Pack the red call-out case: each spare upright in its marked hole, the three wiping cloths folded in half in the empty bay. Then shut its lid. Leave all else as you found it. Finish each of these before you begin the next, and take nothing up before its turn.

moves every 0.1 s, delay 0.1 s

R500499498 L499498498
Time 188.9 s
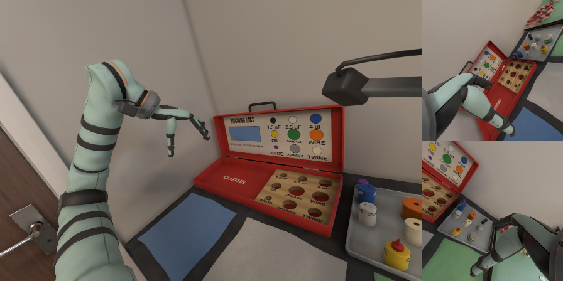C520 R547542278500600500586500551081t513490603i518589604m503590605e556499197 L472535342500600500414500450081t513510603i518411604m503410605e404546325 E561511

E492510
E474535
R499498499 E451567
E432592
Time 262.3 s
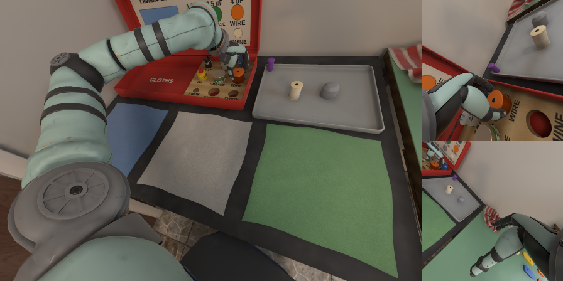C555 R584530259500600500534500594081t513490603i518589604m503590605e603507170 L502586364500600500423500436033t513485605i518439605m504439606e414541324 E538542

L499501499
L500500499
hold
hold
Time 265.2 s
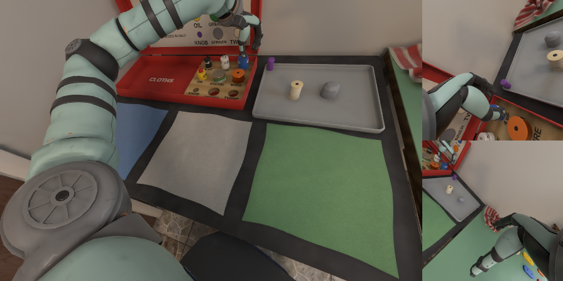C555 R584530259500600500534500594081t513490603i518589604m503590605e603507170 L513572368500600499423499436035t513484604i517437605m504436605e424538328 E538542

L533502513
L531507512
L522517508
L512526504
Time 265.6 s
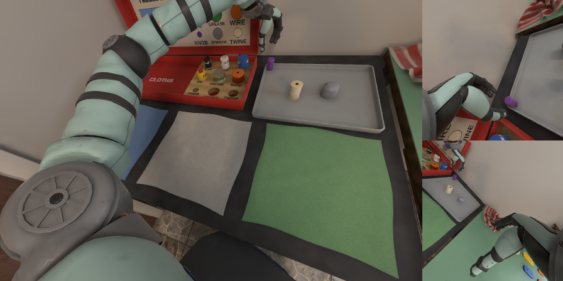C555 R584530259500600500534500594081t513490603i518589604m503590605e603507170 L527574374500600499423499436038t512486605i517436605m504436606e441541331 E538542

L505528502
L501525500
L499518499
L499512499
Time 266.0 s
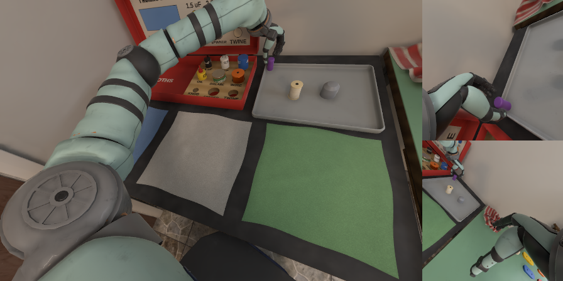C555 R584530259500600500534500594081t513490603i518589604m503590605e603507170 L530586375500600500423500436038t512486605i517436605m504436606e444548331 E538542

hold
L499500499
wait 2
Lt500495500i500502501m500503500
Lt500493500i500504501m500505500
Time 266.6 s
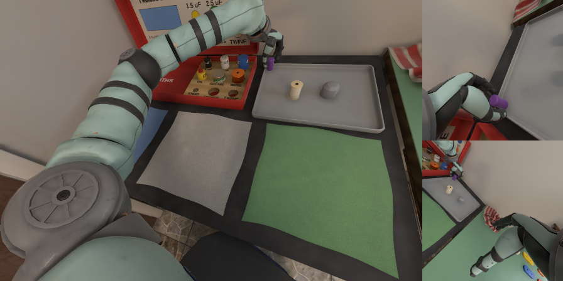C555 R584530259500600500534500594081t513490603i518589604m503590605e603507170 L530589375500600500423500436037t512486605i517436605m504436606e444549331 E538542

Lt500493500i500505500m500506500
Lt500494500i500507500m500506500
Lt500495500i500507500m500506500
Lt500495500i500506500m500506500
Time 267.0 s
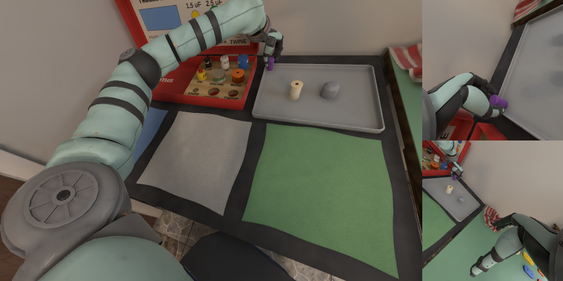C555 R584530259500600500534500594081t513490603i518589604m503590605e603507170 L530589375500600500423500436023t513478605i517442606m504443606e444549331 E538542

Lt500495500i500507500m500506500
Lt500499499i500502499m500506499
Lt501494498i500504498m500501499
Lt501487496i500507497m500502498
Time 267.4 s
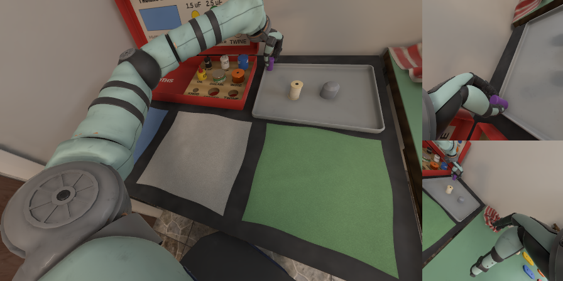C555 R584530259500600500534500594081t513490603i518589604m503590605e603507170 L530588375500600500423500436017t512477605i517447606m503448606e444549331 E538542

Lt501483495i500509497m500503498
hold
hold
L499495499m500505498
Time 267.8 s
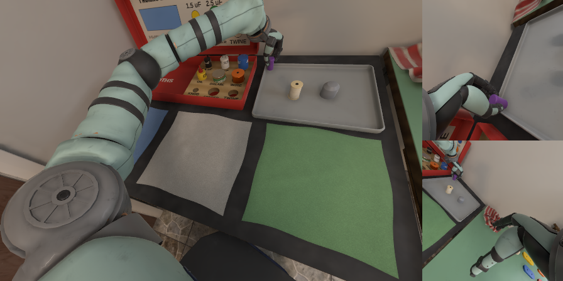C555 R584530259500600500534500594081t513490603i518589604m503590605e603507170 L530589375500600500423500436015t512474604i518447605m503447605e444549331 E538542

L499492499t502486496
L499487499
L499483499
L500478499
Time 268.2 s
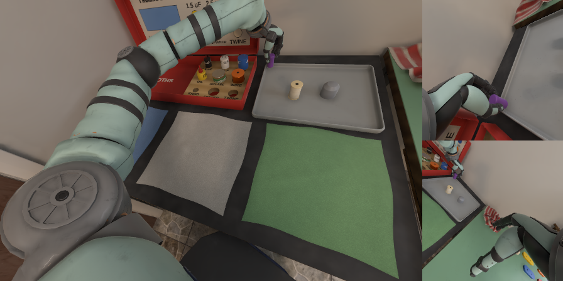C555 R584530259500600500534500594081t513490603i518589604m503590605e603507170 L529585375500600500423500436015t513474604i518447605m503447605e444548331 E538542

L499474499
L495471497
L489472496
L478480494
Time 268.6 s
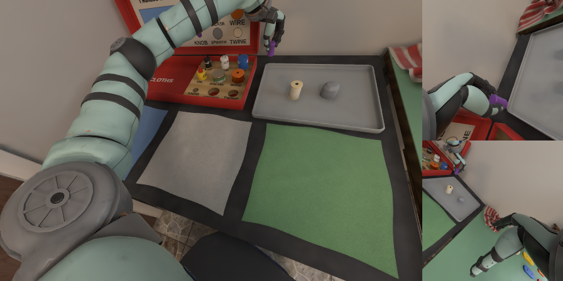C555 R584530259500600500534500594081t513490603i518589604m503590605e602507170 L528574375500600500423500436015t513474604i518447605m503447605e443543331 E538542

L469490491
L465495491e468493495
L464497491
L464499490
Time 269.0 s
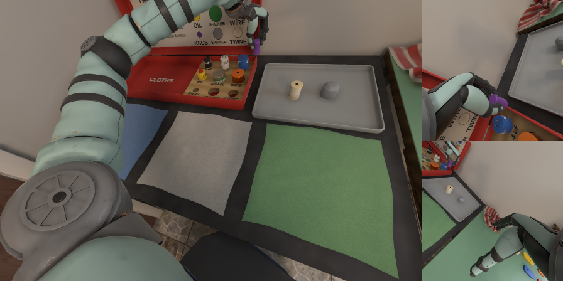C555 R584530259500600500534500594081t513490603i518589604m503590605e603507170 L515570372500600501423501436015t513474604i518447605m503447605e431539329 E538542

L464499490
L464499490
L464499490
L464498490
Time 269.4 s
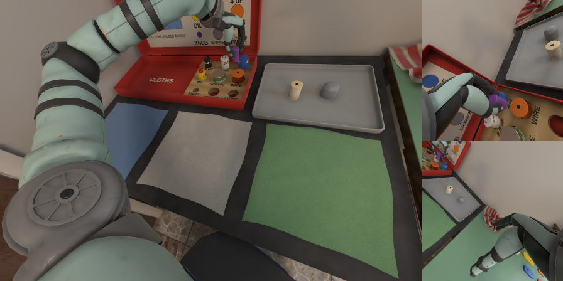C555 R584530259500600500534500594081t513490603i518589604m503590605e603507170 L499570368500600501423501436015t513474604i518447605m503447605e415536324 E538542

L464498491
L464499490
L464499490
L464499491
